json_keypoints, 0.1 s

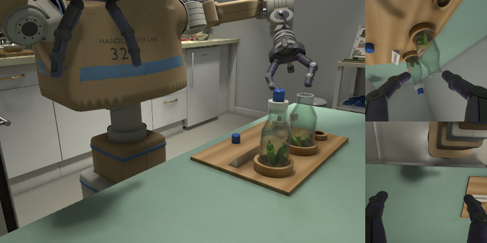R 327 -270 245, 0 0 -100, 0 100 0, 126, tips 0 -74 146, 0 74 147. L 459 179 154, 48 -63 -61, 87 42 26, 53, tips 0 35 146, 0 -35 147. Base. Camera 768 -539 302, -66 69 -31, 73 69 -2
{"right": {"points": [327.1, -269.7, 364.8, 326.7, -342.9, 244.9, 326.8, -196.8, 244.7], "thumb": [0.0, -74.4, 146.1], "index": [0.0, 73.6, 146.7]}, "left": {"points": [400.9, 254.3, 227.0, 490.7, 194.4, 163.2, 427.2, 163.7, 144.5], "thumb": [0.0, 35.1, 145.9], "index": [0.0, -34.5, 147.0]}, "base": [0.0, 0.0, 0.000]}

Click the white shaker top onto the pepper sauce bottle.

{"right": {"points": [326.8, -269.7, 365.1, 326.7, -342.8, 245.2, 326.7, -196.7, 245.1]}, "left": {"points": [399.7, 252.0, 233.8, 483.2, 199.2, 156.5, 417.1, 175.0, 136.3], "thumb": [0.0, 35.4, 146.6], "index": [0.0, -35.1, 146.9]}, "base": [0.2, 0.0, 0.000]}
